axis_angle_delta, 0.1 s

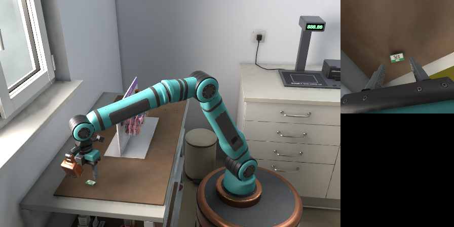R 677 544 889, -1 0 -100, -98 19 1, 60. Camera 76 1535 1768, 21 -85 -48, -97 -24 -1

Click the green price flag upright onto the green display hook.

position: 0.0 0.0 -0.3; rotation: -0.38 -0.92 0.05 0.2
